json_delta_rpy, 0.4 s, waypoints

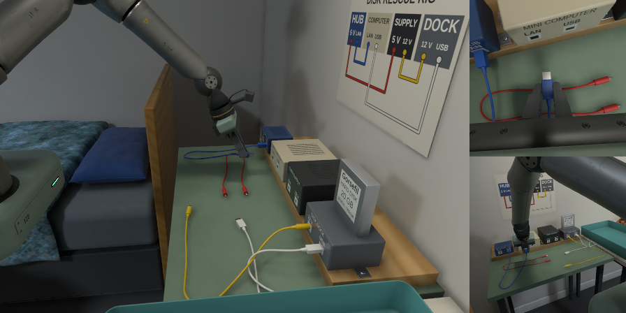R 596 276 74, 43 -8 -90, -17 -99 1, 15. Base. Camera 464 -546 455, 12 90 -43, 99 -13 1

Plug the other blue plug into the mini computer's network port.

{"arm": {"position": {"x": 44.1, "y": 1.2, "z": -13.5}, "rotation": {"roll": 0.3, "pitch": -0.3, "yaw": 9.2}, "grip": 0.00}}
